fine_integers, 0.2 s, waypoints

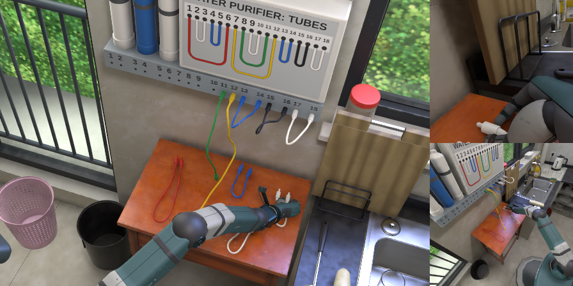R 783 -323 13, 74 24 -63, 29 -96 -3, 7, tips 15 32 124, 15 64 125, 6 43 74. Base. Camera -333 -455 1649, 59 22 -78, 40 -91 4
78340,-32292,1323,-26832,-3792,-12694,675,1538,3183,12425,1522,6404,12549,627,4311,7389,0,0,0

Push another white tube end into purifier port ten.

78323,-32215,1091,-26837,-3765,-12648,126,1538,3568,12425,1625,5913,12550,603,4343,7417,6,0,-1
